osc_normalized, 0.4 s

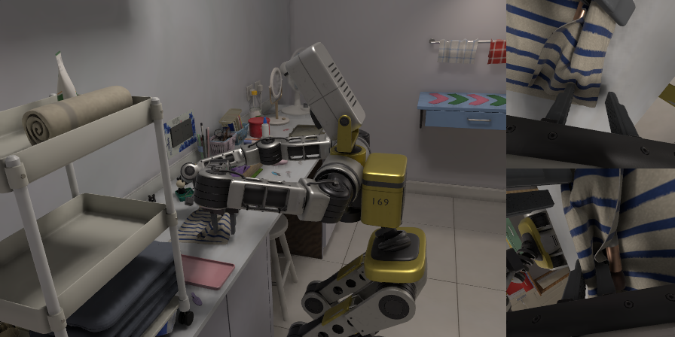R 424 20 786, -73 6 -68, 68 -5 -73, 14. L 403 121 794, 1 0 -100, -98 -18 -1, 46. Base. Camera -159 1219 1492, 35 -86 -37, -93 -36 -6

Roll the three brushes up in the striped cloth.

[0.000, 0.000, 0.000, 0.000, 0.000, 0.000, 0.86, 0.000, 0.000, 0.000, 0.000, 0.000, 0.000, 0.17, 0.000, 0.000, 0.000]
